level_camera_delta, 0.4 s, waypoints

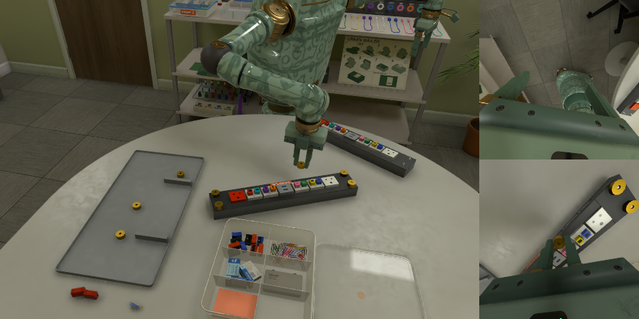R 191 669 868, -1 100 1, 93 1 -38, 22. L 718 530 1430, 0 100 0, -66 0 -75, 110. Base. Camera 763, 1 61 80, 100 -1 0

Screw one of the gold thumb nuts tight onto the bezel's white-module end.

R640500524500470499490 L500500500500500500500 B500500500
